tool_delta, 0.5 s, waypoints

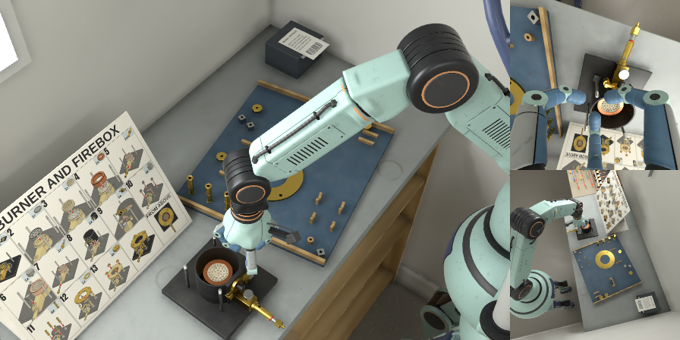R -16 1115 681, 0 100 2, -80 1 -61, 31, tips 0 -23 132, 20 11 132, -21 12 132. Base. Camera 1229, 0 78 62, 100 0 0

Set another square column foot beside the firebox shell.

R411438469500500521498t500501501i499500500m501499501
